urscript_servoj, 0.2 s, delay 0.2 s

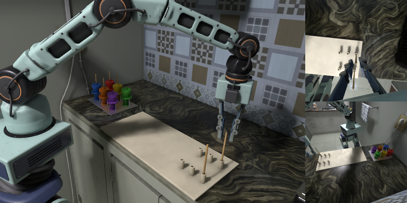R joints 70 48 14 64 -11 69 -58, 314 -556 154, 0 1 -100, 1 -100 -1, 23. Torso joints 390. Base. Camera -378 -642 560, 81 41 -42, 46 -89 2
servoj([1.2268, 0.8433, 0.2382, 1.1203, -0.1851, 1.2058, -1.0061])
rq_move(213)
set_torso([0.390])
set_base([0.000, 0.000, 0.0000])

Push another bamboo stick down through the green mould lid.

servoj([1.2267, 0.8469, 0.2371, 1.1241, -0.1857, 1.1970, -1.0061])
rq_move(255)
